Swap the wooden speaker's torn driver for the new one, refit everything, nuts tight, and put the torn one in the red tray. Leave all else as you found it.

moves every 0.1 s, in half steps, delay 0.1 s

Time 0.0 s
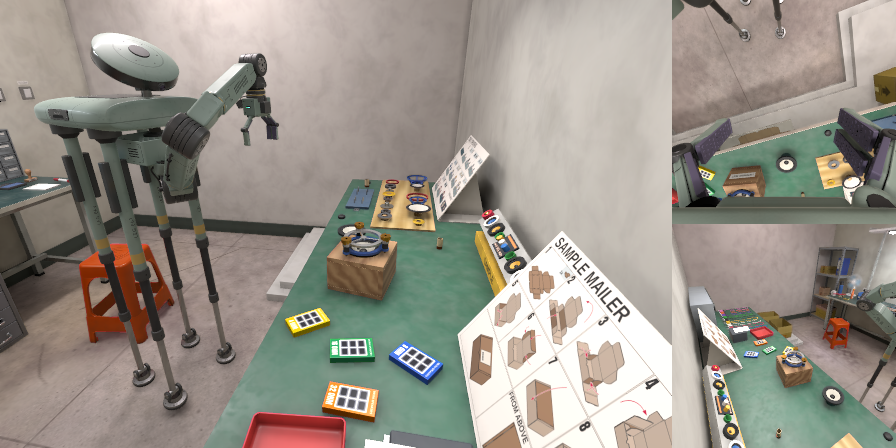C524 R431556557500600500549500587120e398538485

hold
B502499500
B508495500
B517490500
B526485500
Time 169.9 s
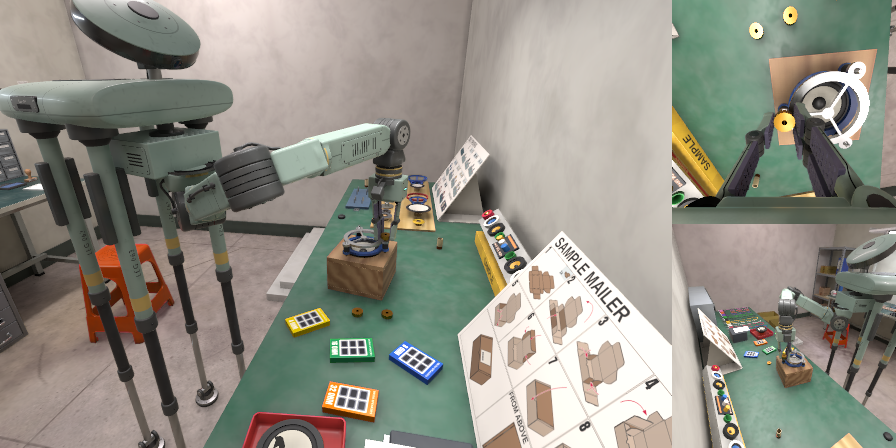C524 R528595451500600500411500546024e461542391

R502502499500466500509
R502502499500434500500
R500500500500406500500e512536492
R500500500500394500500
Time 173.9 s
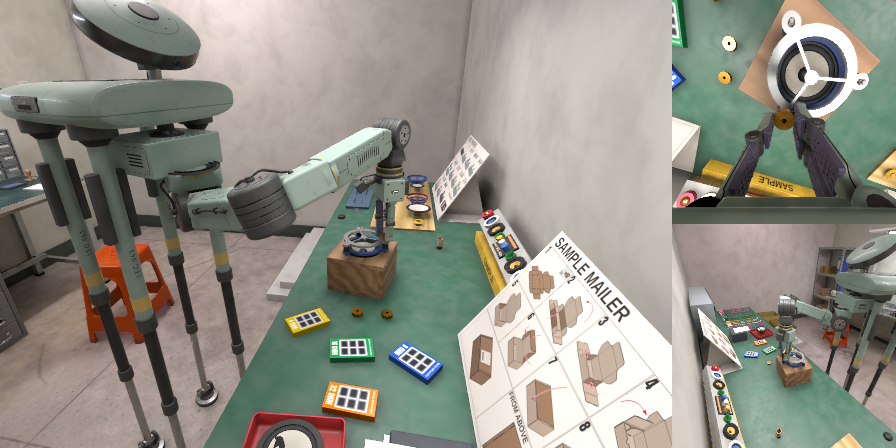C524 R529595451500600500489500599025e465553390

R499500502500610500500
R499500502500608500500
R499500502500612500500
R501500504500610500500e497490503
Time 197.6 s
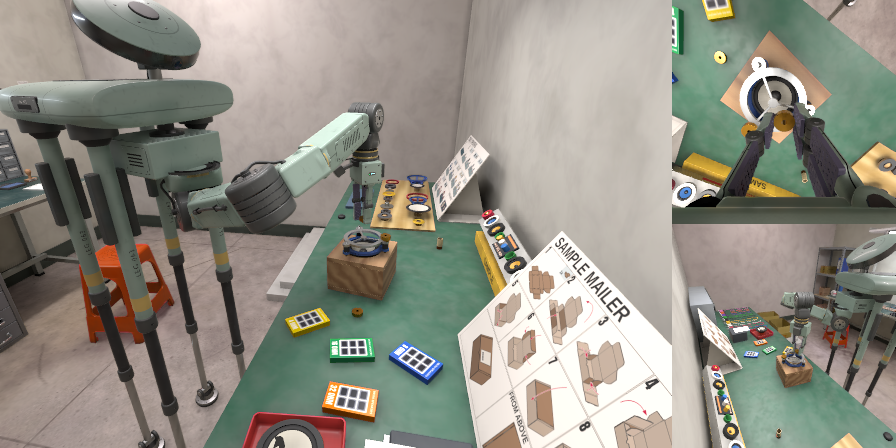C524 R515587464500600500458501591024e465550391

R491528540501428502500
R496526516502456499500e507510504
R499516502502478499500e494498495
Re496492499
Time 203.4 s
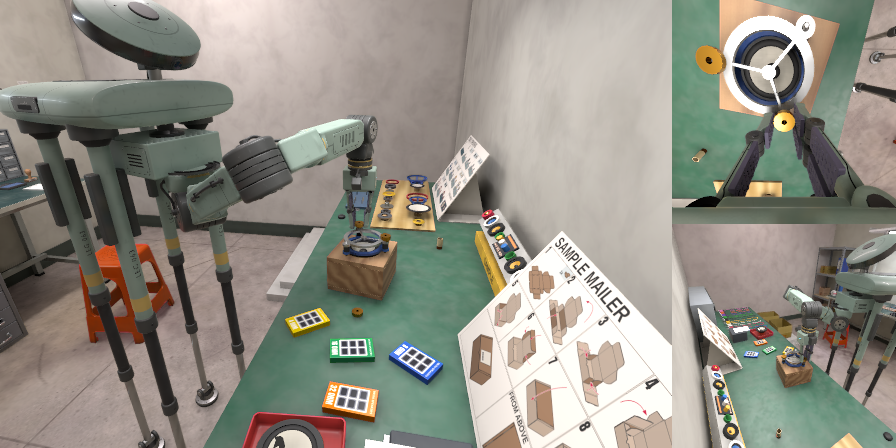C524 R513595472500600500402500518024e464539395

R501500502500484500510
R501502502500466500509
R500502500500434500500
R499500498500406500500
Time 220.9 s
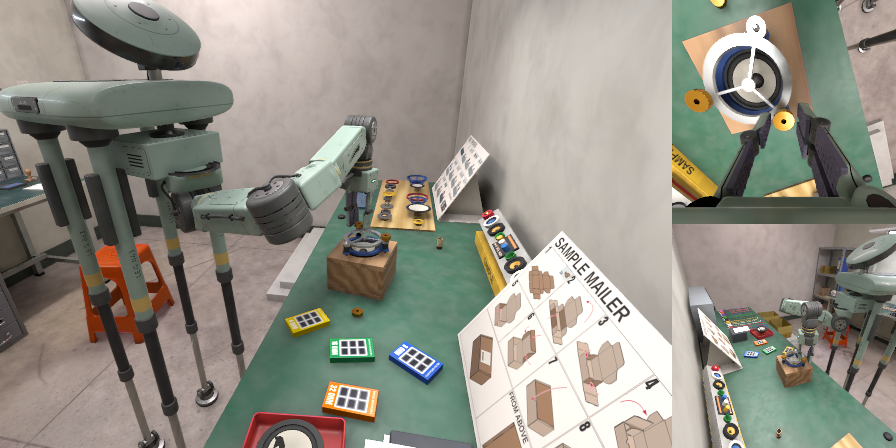C524 R513595472500600500420500560033e472558394

hold
R500500500500514500487
R500500500500532500500
R500500500500564500500
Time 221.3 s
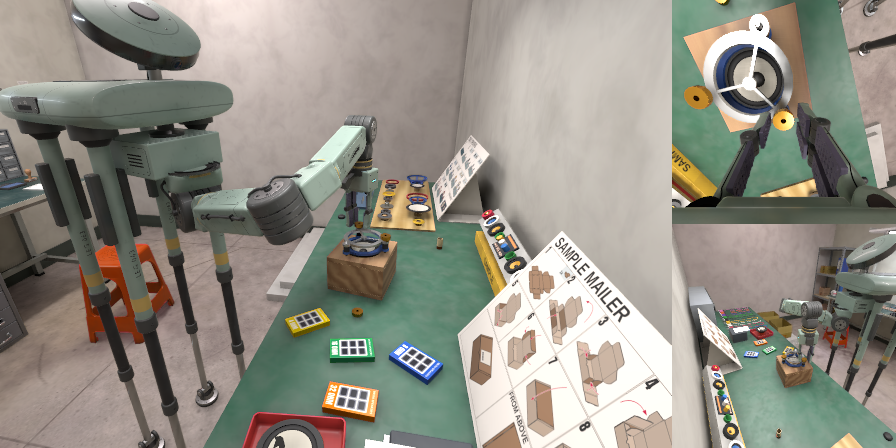C524 R513595472500600500421500561033e472558394

R500500500500594500500
R498500501500606500500
R498500501500610500500
R497500503501610502494
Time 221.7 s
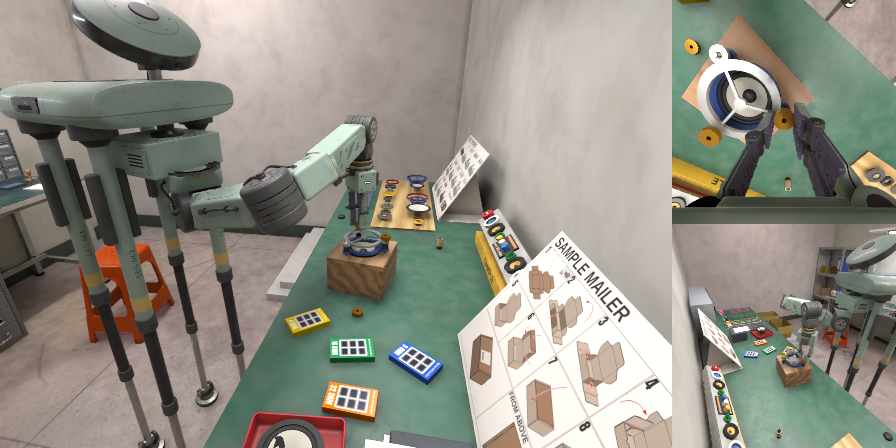C524 R513595472501600500471500596024e470552394

R497500503501612502500
R497500503500612500500e490476503
R497500505500608500500e498494501
R497500505502610501500e502504501
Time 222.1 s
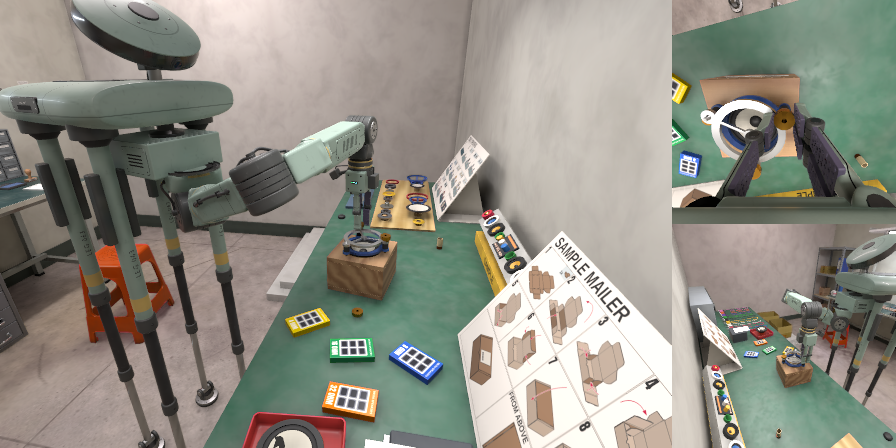C524 R513595471501600500549500587024e466544395

R499500504502610501500e500500500
R499500504502610499500e502504499
R500500506500608500500e501498502
R500500506502610499500e502502501
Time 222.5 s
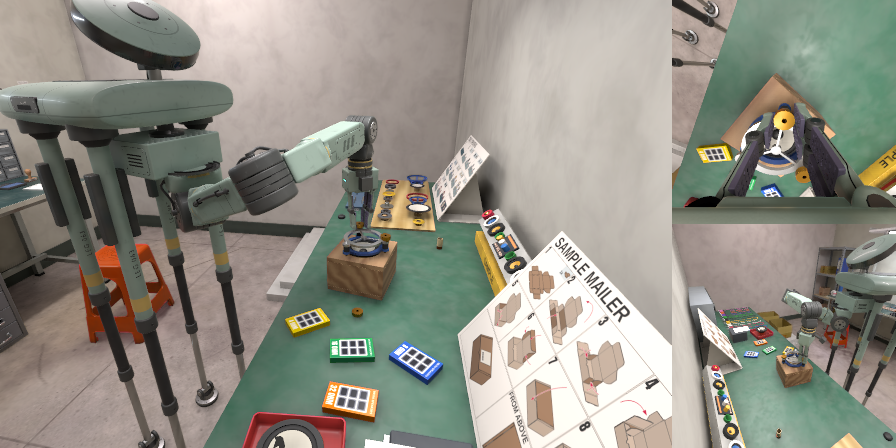C524 R513595471500600499597500524024e466544394

R502500506502610499500e500498500
R502500506502610499500e502504499
R502500506501608498500e498498501
R504500505501610498500e500502500
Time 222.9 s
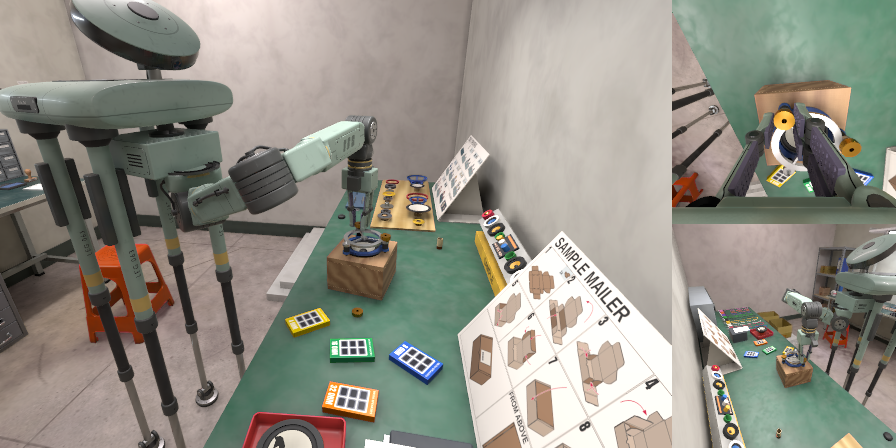C524 R512595471499600499584500446024e466544395

R503500503501612498500e498496501
R503500503502612499500e502502501
R503500503500610500500e506508500
R503500503500610500500e505504503
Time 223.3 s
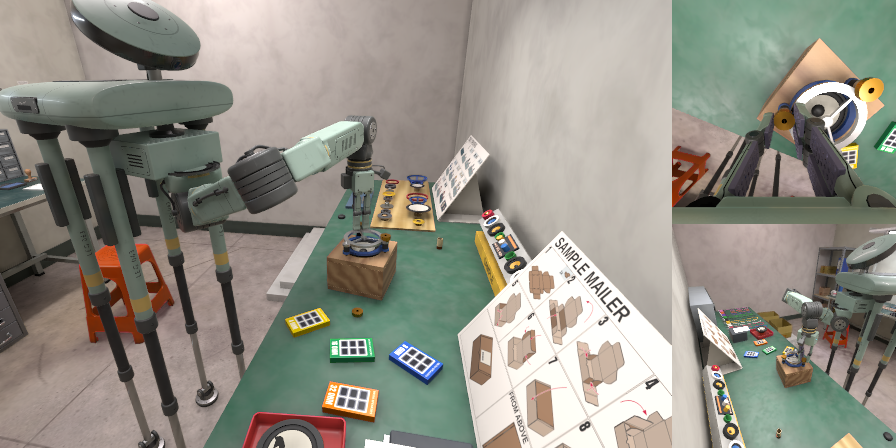C524 R512595472500600500518500402024e466544395

R502500501499612498500e500502500
R502500501499612498500e498498501
R502500501499610498500e500500500
R502500501500610500500e500498500
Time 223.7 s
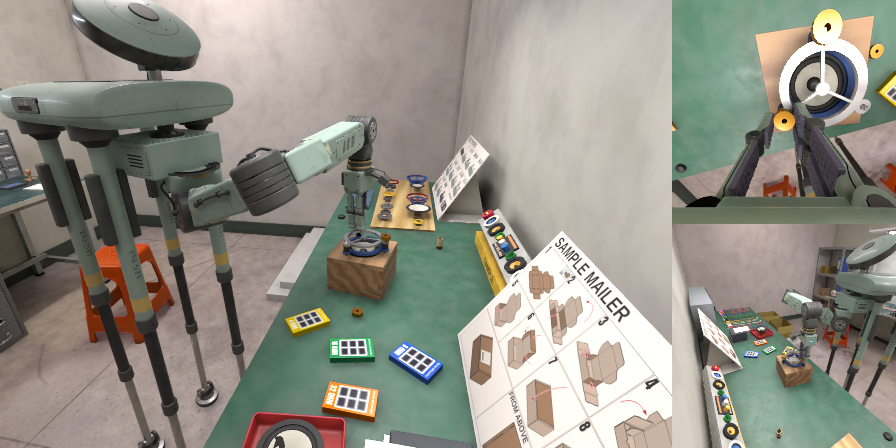C524 R512595472500600500441500419024e466544395

R502500499500610500500e496490501
R502500499500612500500e496494499
R500500500500604500500e494488502
R500500500500564500500
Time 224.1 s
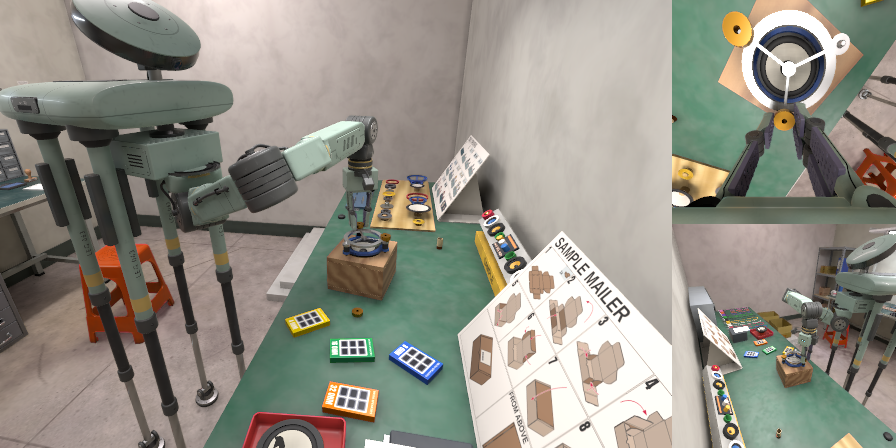C524 R513595472500600500401500489024e466543395

hold
hold
hold
R500500500500500500510
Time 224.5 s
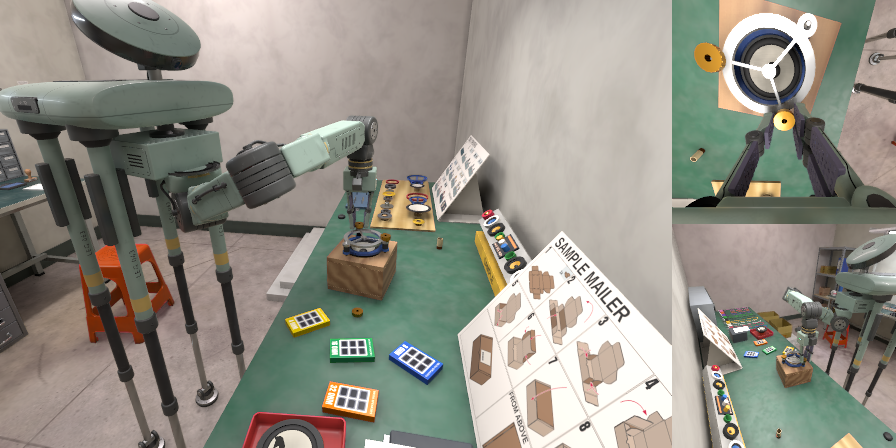C524 R513595472500600500401500517024e465541395

hold
hold
hold
R500492500500496500500
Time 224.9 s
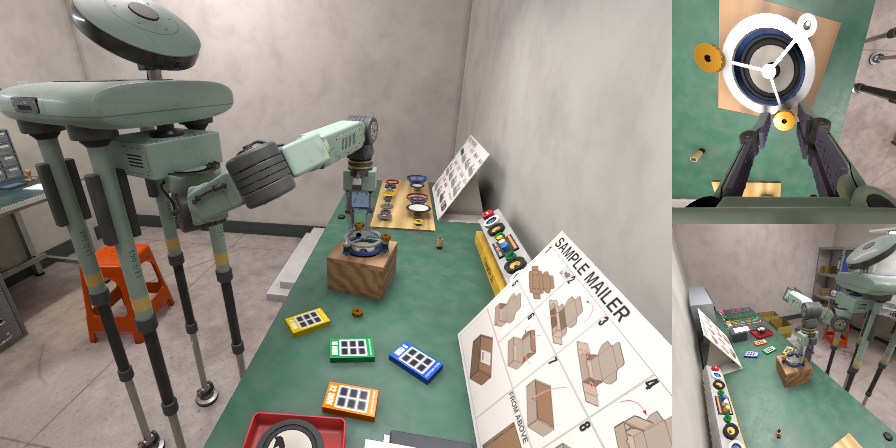C524 R513595472500600500401500517034e465541395

R500474500500490500500
R499462488500470500504
R496460464500436500500
R496472435500412500500e480544460
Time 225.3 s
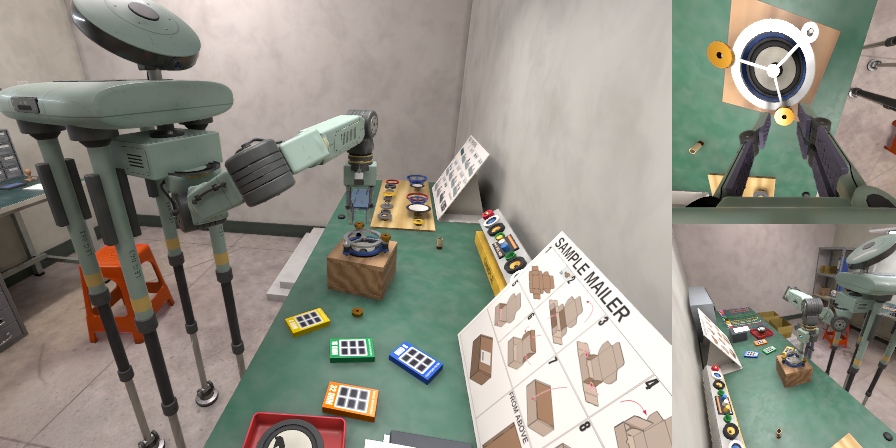C524 R513591471500600500400500506035e465541395

R492490409500406500500e466554447
R490504395500406500500e442536444
R492508392500404500500e439534447
R493510396498404501500e437528454
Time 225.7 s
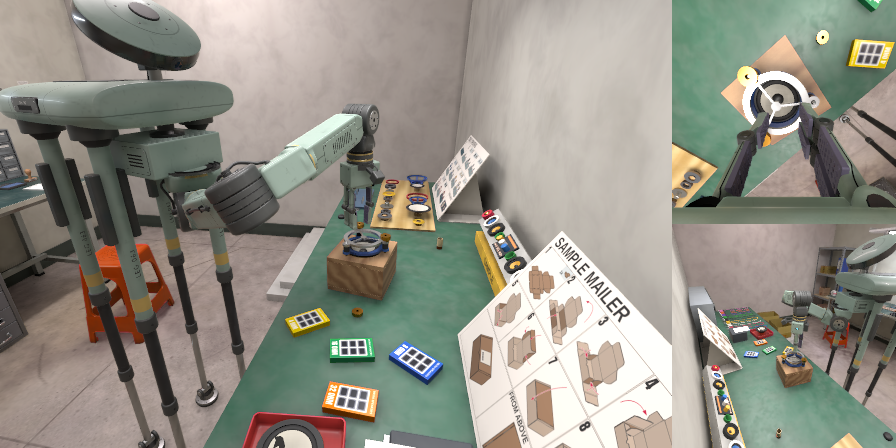C524 R511588453500600501418500442038e456549385

R493520398498404501500e424502461
R491534405498402501500e424496468
R493552419500398500500e435510471
R495574441500398500500e454526476
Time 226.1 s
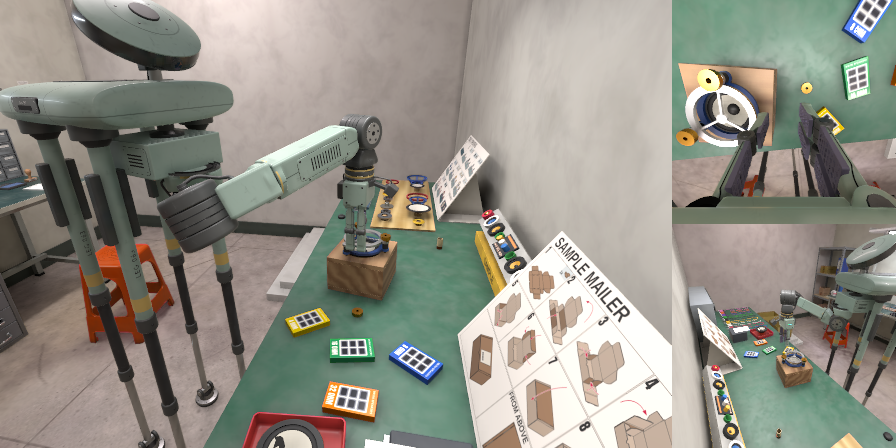C524 R509592431500600500477500403038e441552376

R497592455499396498500e471548479
R497598468499400498500
R496596480500408500500
R499582490498424501500
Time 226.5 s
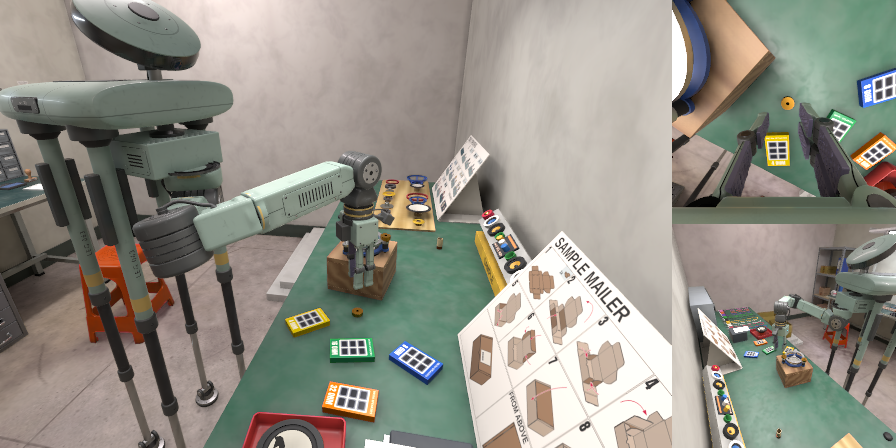C524 R509610420500600501549500413038e434562371

R499556498498450499500
R500532500499472498500
R500514500500488500500
hold
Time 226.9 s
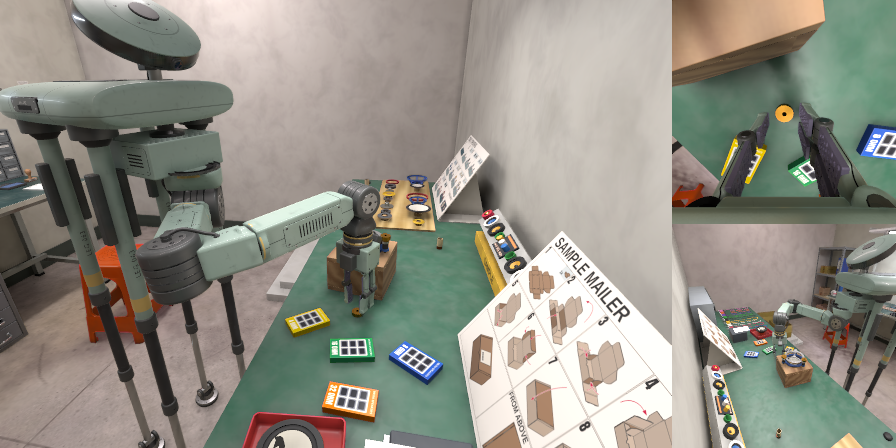C524 R508623419500600500580500440038e433571369

hold
hold
R500512500
R500526500
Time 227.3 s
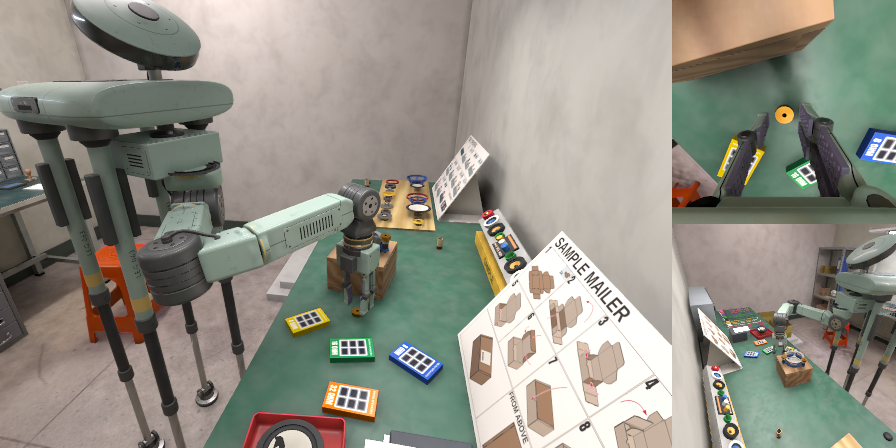C524 R508624419500600500581500441038e433571369

R500528500
R501520502
R501510502
hold
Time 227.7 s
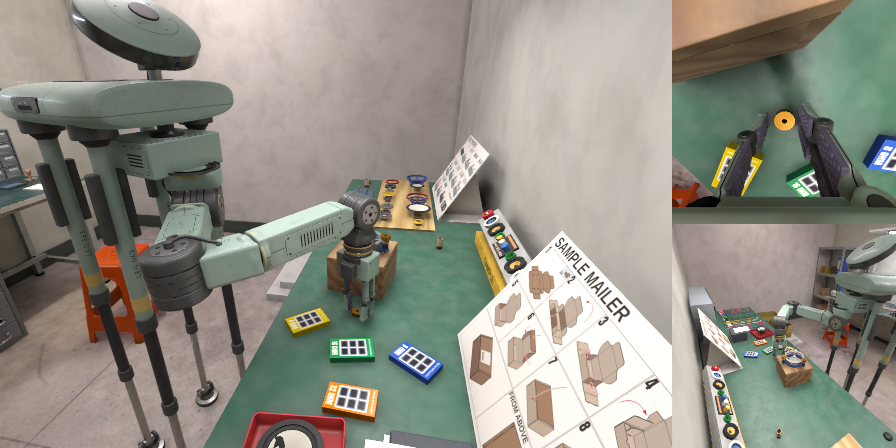C524 R508629419500600500581500441038e433574369

hold
R499500498500500500482
hold
hold
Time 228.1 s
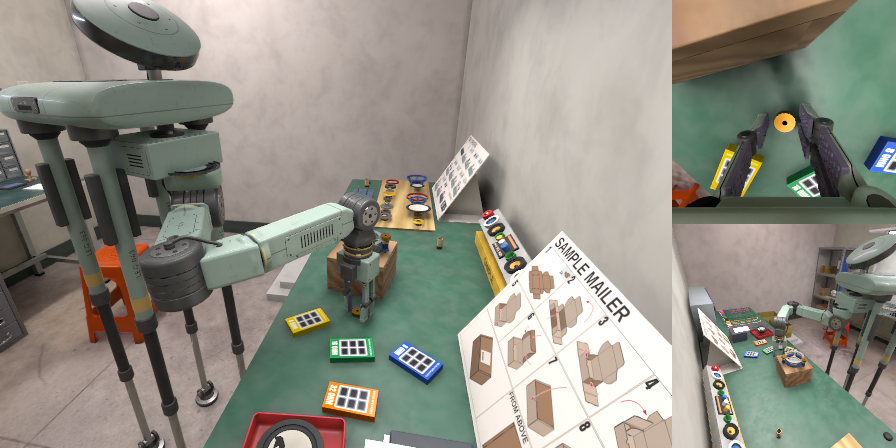C524 R508629419500600500581500441037e433574369

hold
hold
hold
R501500502500500500495
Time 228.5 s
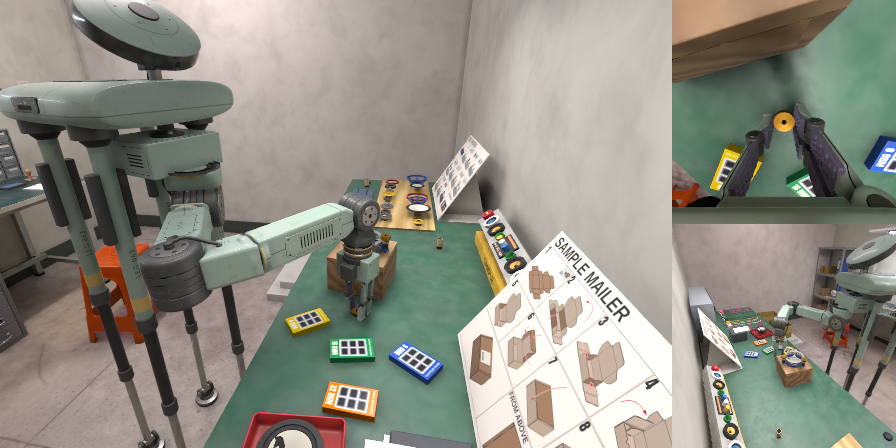C524 R508629419500600500581500441024e433574369

hold
R500500500
hold
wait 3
R500482500500496500500
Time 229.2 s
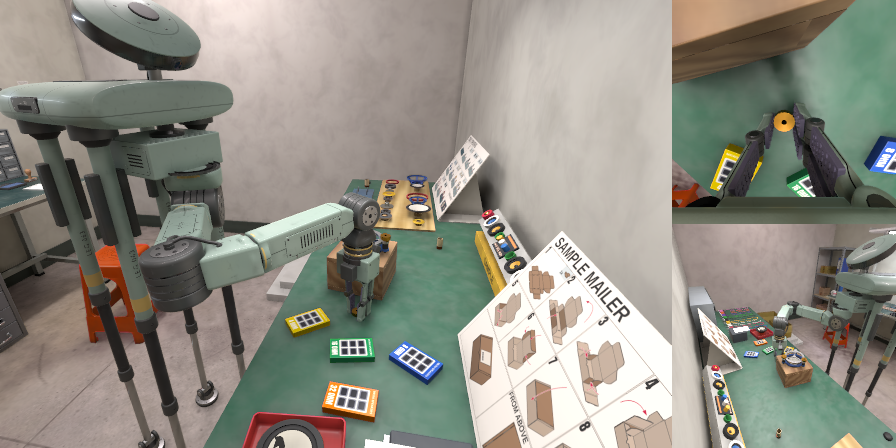C524 R508629419500600500581500441024e433574369

R500462500500484500500
R501442502500452500500
R500430506500420500500
R499426511500400500500e506456507
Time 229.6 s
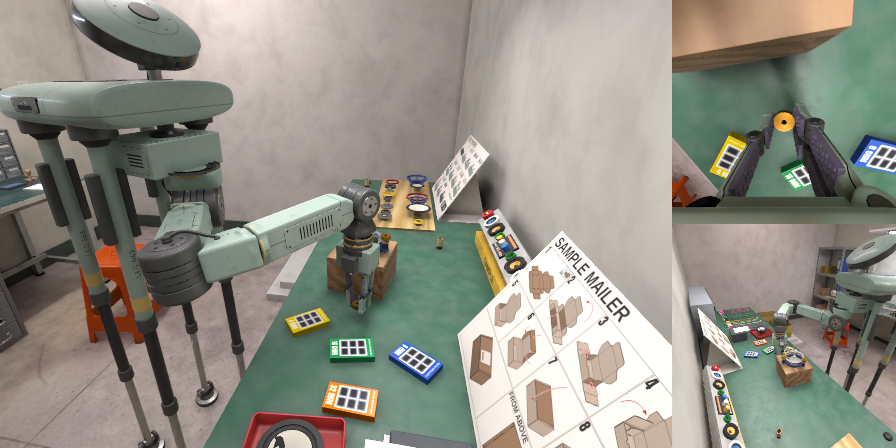C524 R509622419500600500589500455024e434571370

R498428513500396500500e505446509
R496430522500394500500e504436513
R496432528500394500500e508446514
R495434533500394500500e511450516
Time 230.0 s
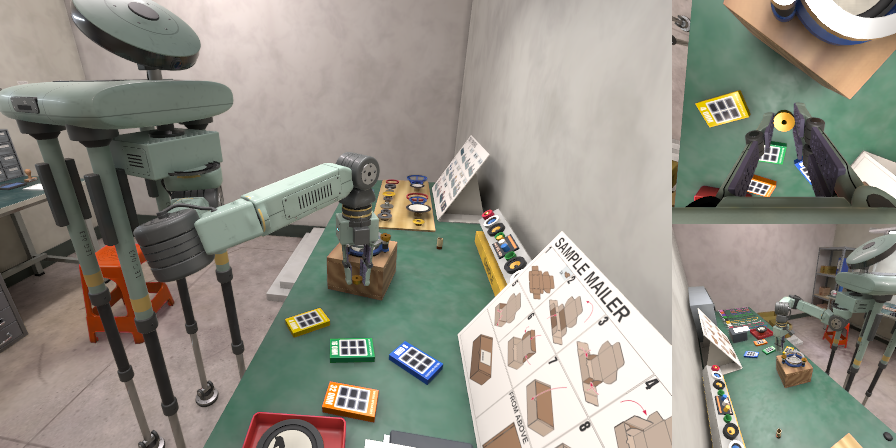C524 R508606422500600500596500529024e434560371

R494434537501394502500e519466515
R491442542501394502500e521470517
R490454551500392500500e526474518
R487466562500392500500e539490518
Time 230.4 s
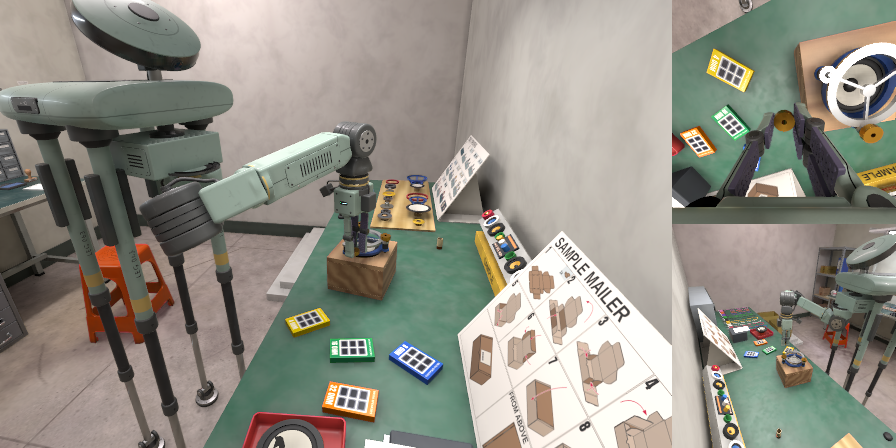C524 R506593430500600500547500588024e438552375

R487480570500394500500e547504518
R489500563500394500500e536498517
R491514548500400500500e532510511
R494522529500422500500e526528503
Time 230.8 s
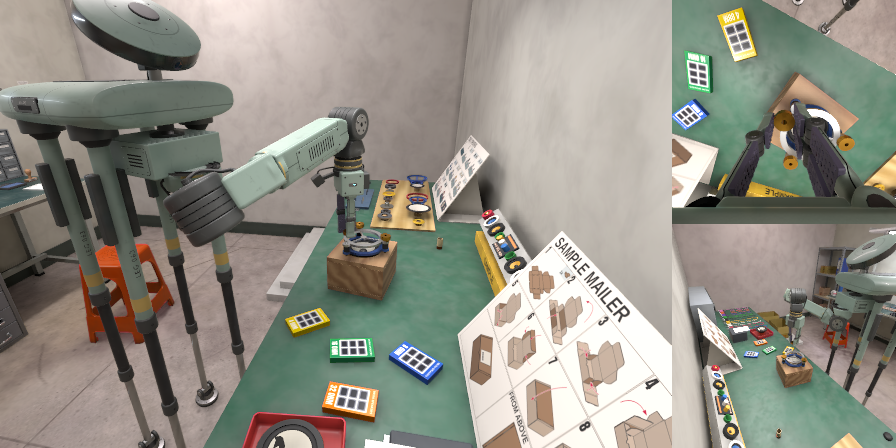C524 R504588444500600500469500595024e446550379

R498524513501448502500
R501516502501474502500
hold
hold
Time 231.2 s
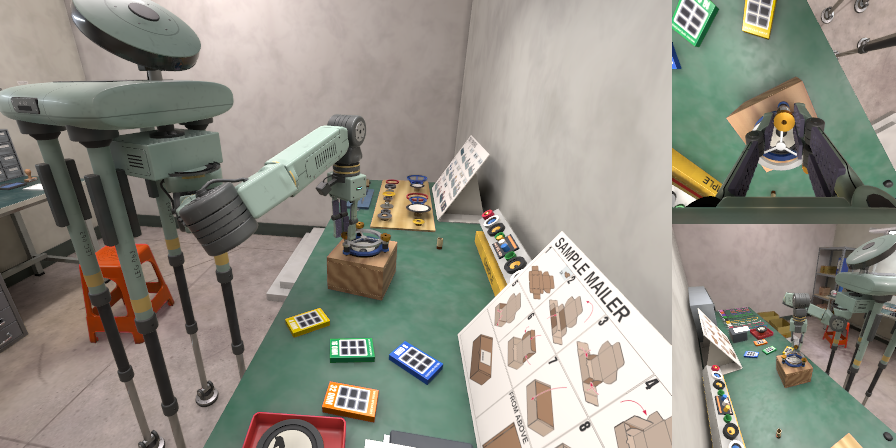C524 R503592448499600500433500574024e450555379

hold
R500500500500498500500
R499502498500494500500
R499504498500492500500
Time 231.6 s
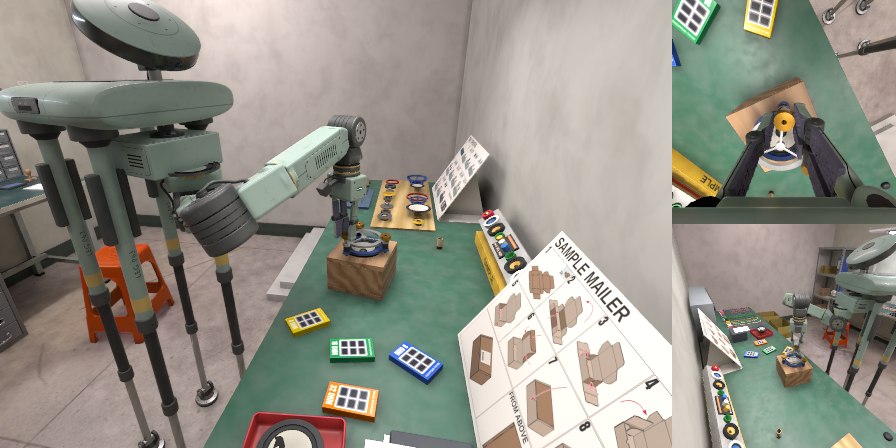C524 R503593448500600500432500573024e450555379

R500508500
R500510500
R500510500
R500508500
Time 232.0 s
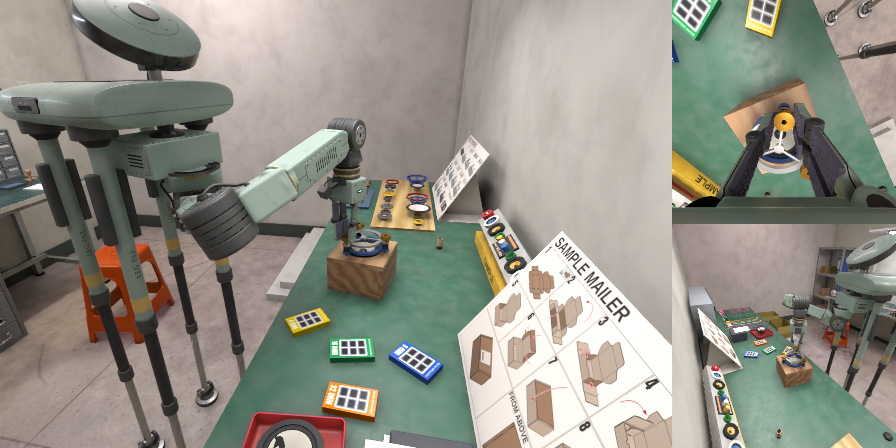C524 R503594448500600500429500571024e450556379

R500500500
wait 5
R501500502500502500500
R502500501500514500500
R502500501500532500500
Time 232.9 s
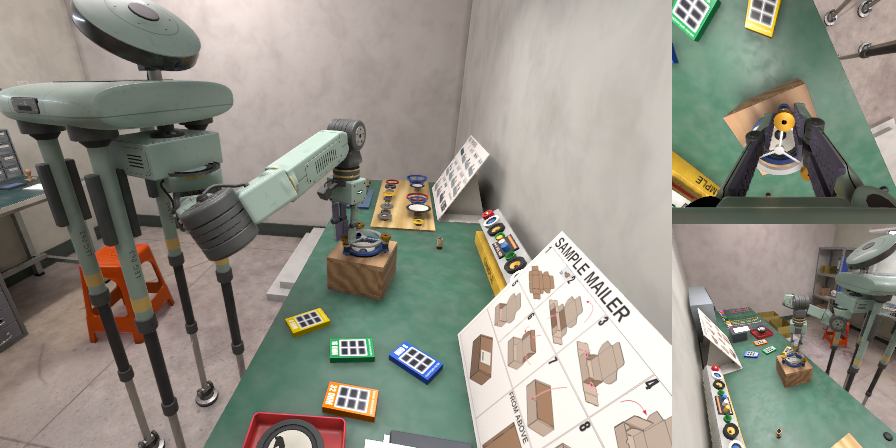C524 R503595448500600500431500572024e450557379

R500500500499564498500
R500500500499594498500
R501500502500606500500
R502500501500610500500e476446509
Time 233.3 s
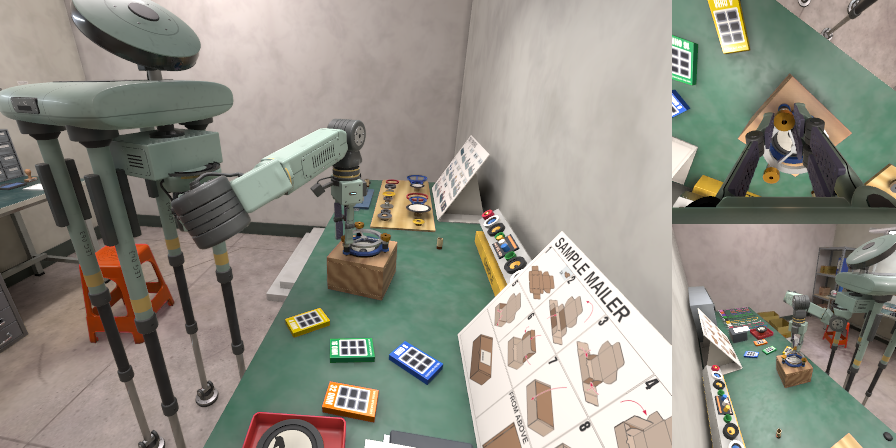C524 R503595448500600500477500597024e448552379

R502500501500610500500e477454509
R502500501499610498500e488480503
R502500501499610498500e500500500
R502500501500610500500e500498500
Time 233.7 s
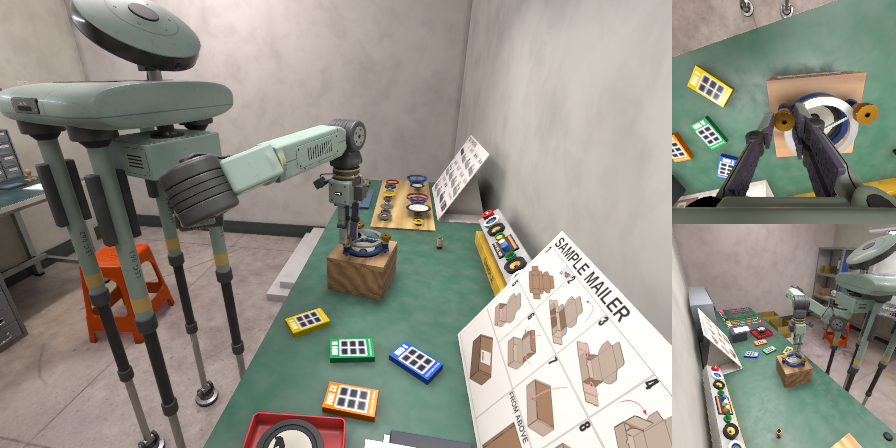C524 R503595448500600500555500583024e444544380

R502500501500608500500e501504498
R502500501499612498500e500500500
R502500501499612498500e502502499
R502500501500612500500e502504499
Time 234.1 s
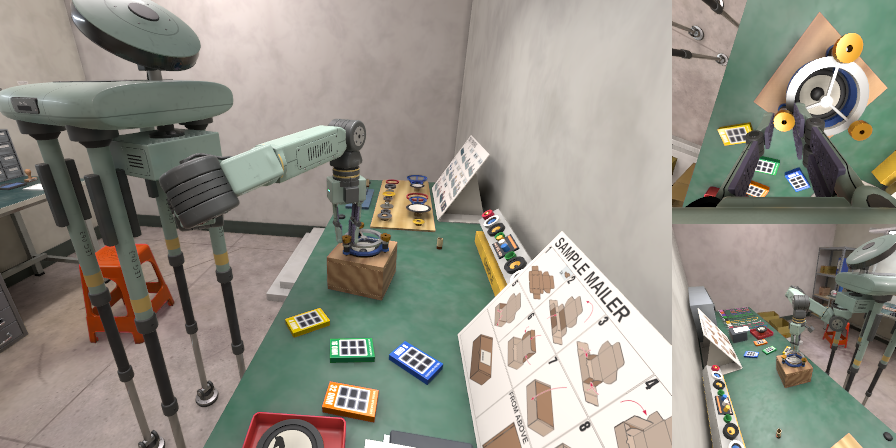C524 R503595448500600500598500518024e444544380

R502500501500610500500e500500500
R502500501499608498500e502504499
R502500499499610498500e502502499
R502500499500610500500e502502499
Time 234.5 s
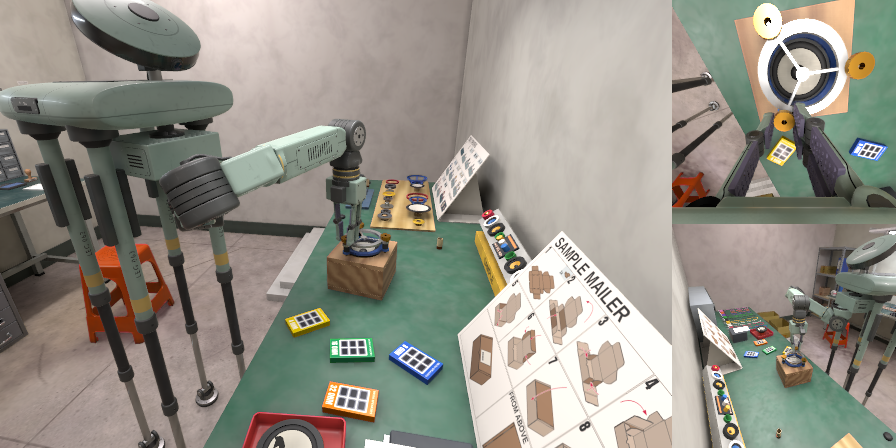C524 R503595448500600500580500440024e444544380

R502500499500608500500e497492503
R502502499500610500500e499496502
R502502499499608498500e502502501
R502502499500612500500e500500500
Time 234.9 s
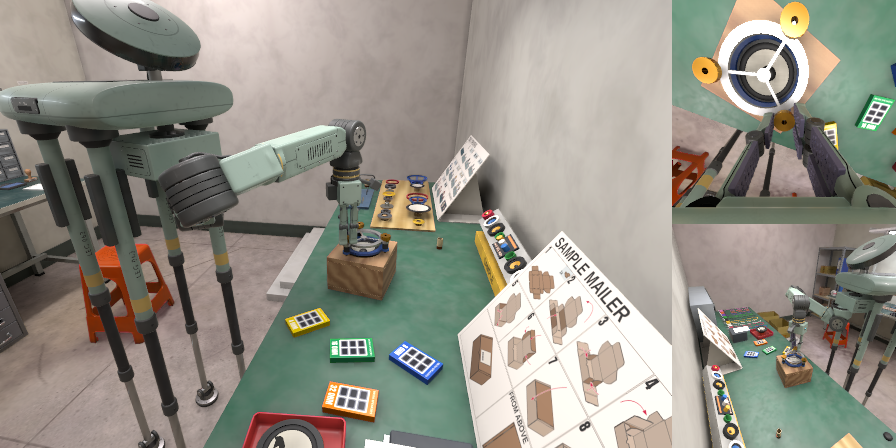C524 R503595448500600500512500401024e444543380

R502502499500612500500e502504499
R502502499498610501500e504502501
R502502499500608500500e502502499
R502502499500610500500e502504499
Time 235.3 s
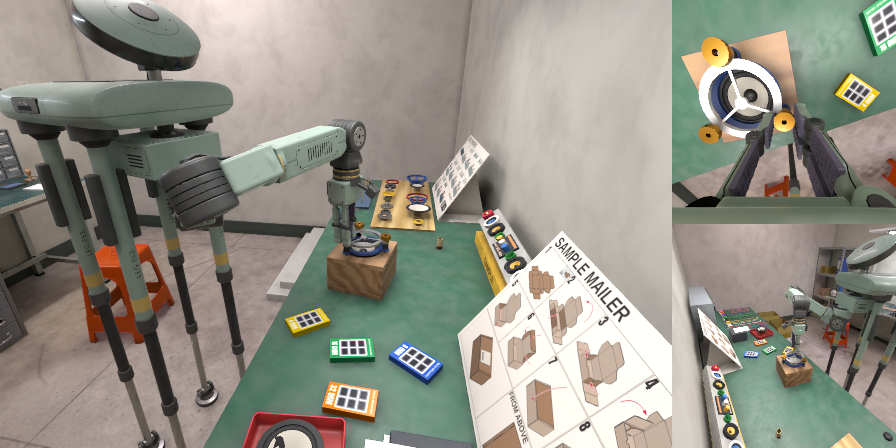C524 R503595448500600500435500424024e444544380

R502502499498610501500e501498502
R500502500500610500500e501498502
R500502500500610500500e496492501
R500502500500602500500
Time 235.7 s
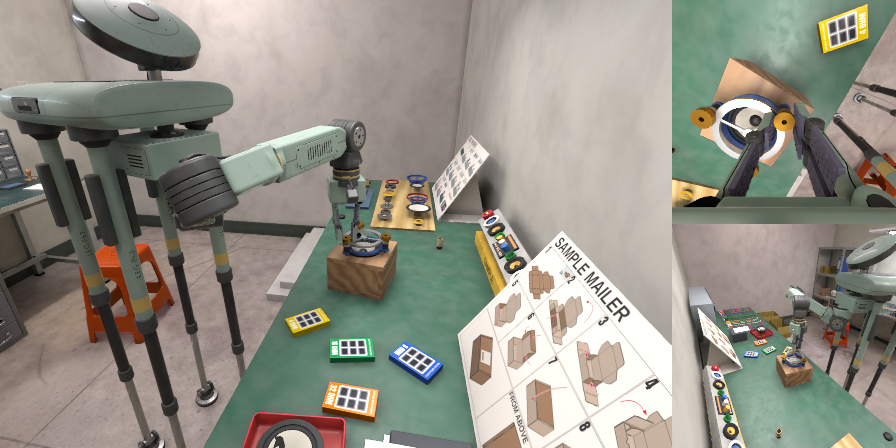C524 R503595448500600500400500494024e444543380

R500502500500566500500
R502502499500524500500
hold
hold
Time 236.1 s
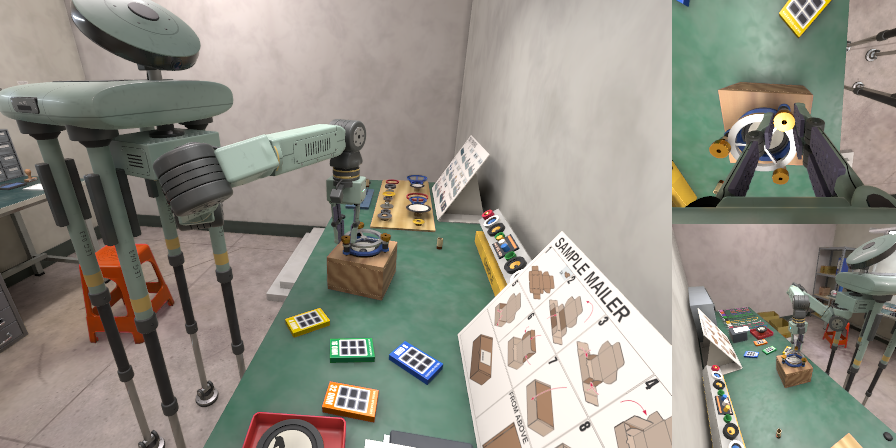C524 R503595448500600500406500533024e442539381

R500500500500500500500
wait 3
R500500500500484500510
R501502502500466500509
R500502500500436500500
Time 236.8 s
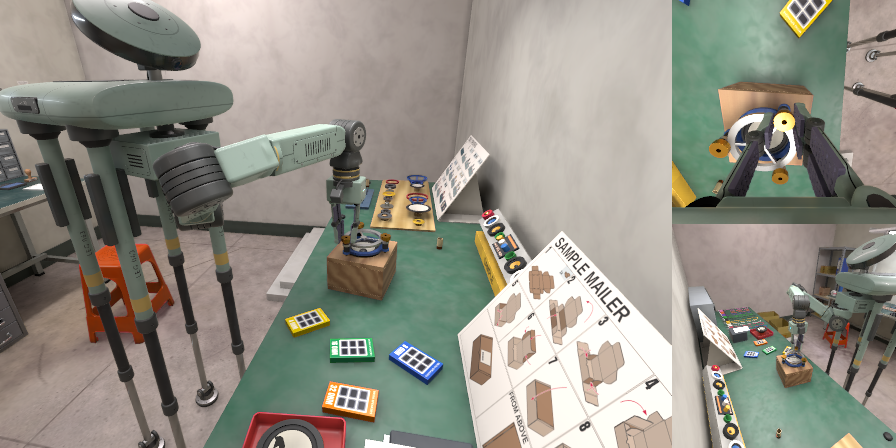C524 R503595448500600500404500529025e442540381

R500500500500406500500
R502500499500392500500e526554488
R501500502500392500500
R500500500500392500500e513528496
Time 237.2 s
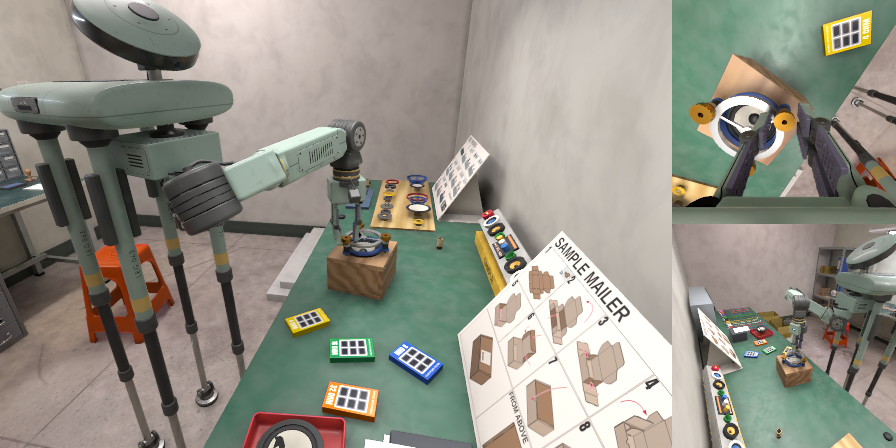C524 R503595448500600500405500469033e446548379

R500500500500390500500e508514500
R500500500499390498500e502502501
R500500500499390498500e502502501
R500500500500392500500e496492501
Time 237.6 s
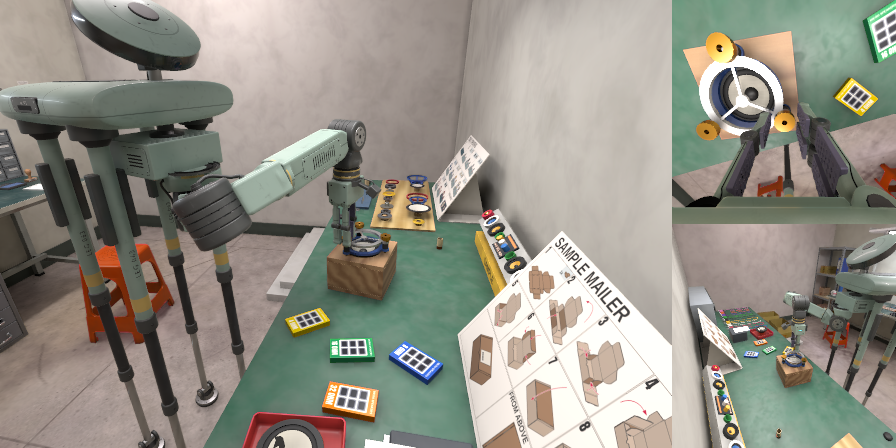C524 R503595448500600500458500409033e448552379

R500500500500390500500
R500500500500392500500e500500500
R500502500500392500500e498494501
R500500500500390500500e496490501
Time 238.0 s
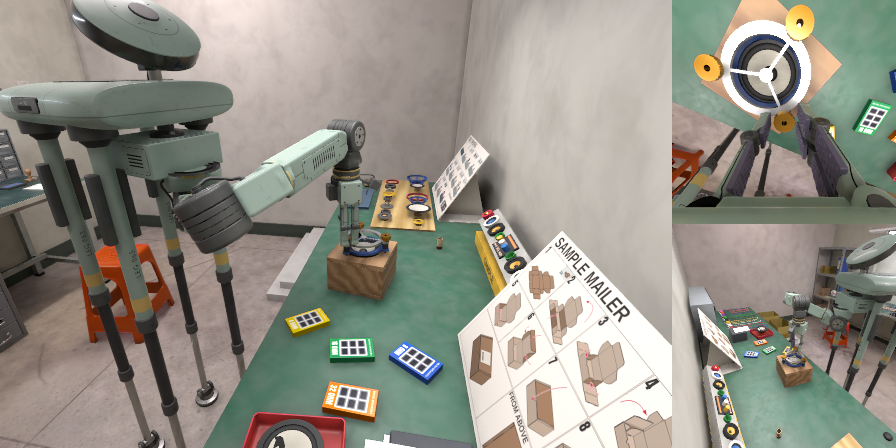C524 R503595448500600500536500407033e448553379

R500500500500390500500e502504499
R500500500500388500500e500502500
R500500500500390500500e502506499
R500500500500392500500e500500500
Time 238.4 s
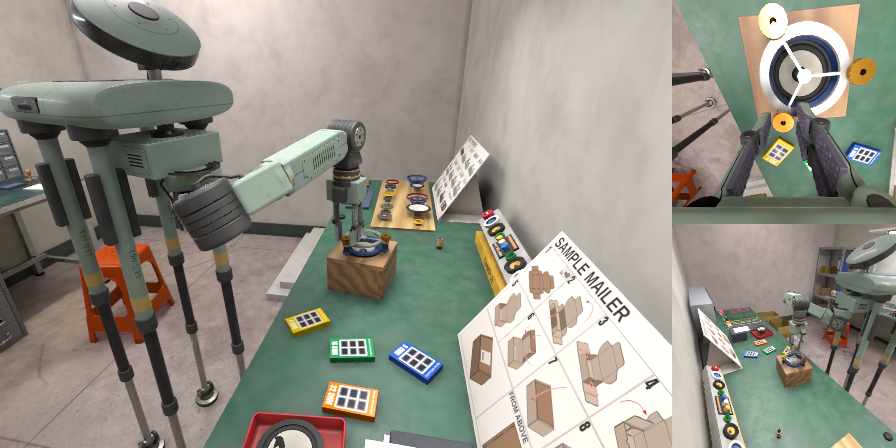C524 R503595448500600500593500463033e448552379

R500500500500388500500e498494501
R500500500500390500500e500498500
R500500500500390500500e500500500
R500500500500390500500e502504499
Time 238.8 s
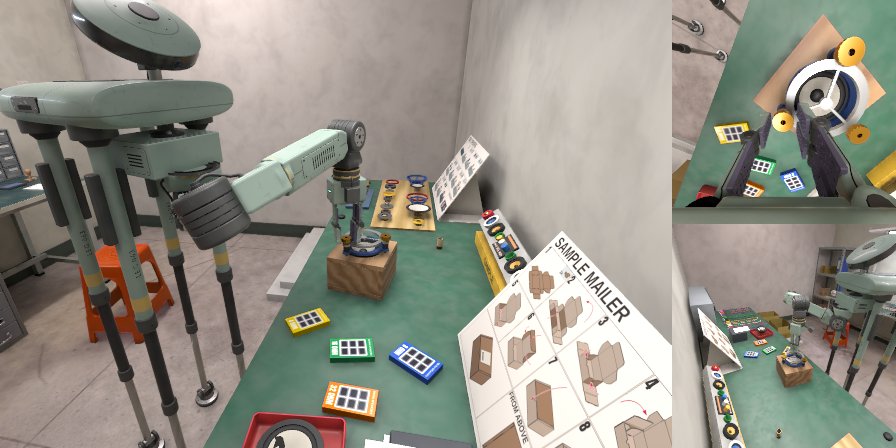C524 R503595448500600500591500542033e448552379

R500500500500392500500e496492501
R500500500500392500500e502502501
R500500500500392500500e500500500
R500500500500390500500e504510499
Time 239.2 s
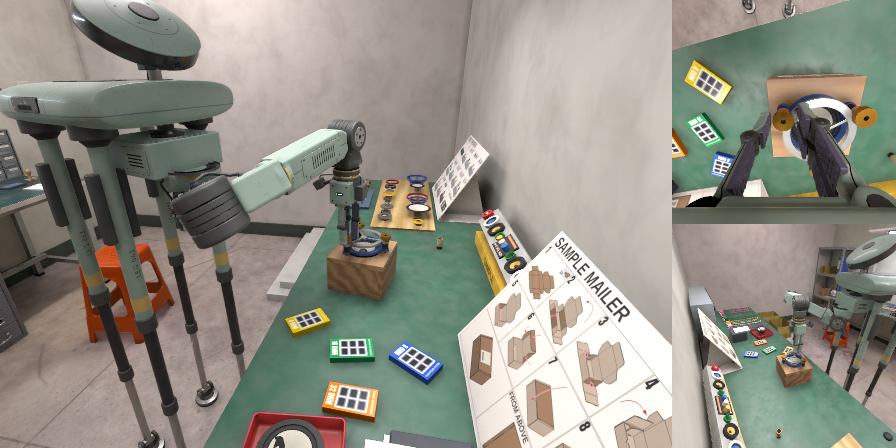C524 R503595448500600500532500595033e448552379

R500500500500388500500e502504499
R500500500500390500500e504508499
R500498500500396500500
R498500501500438500500
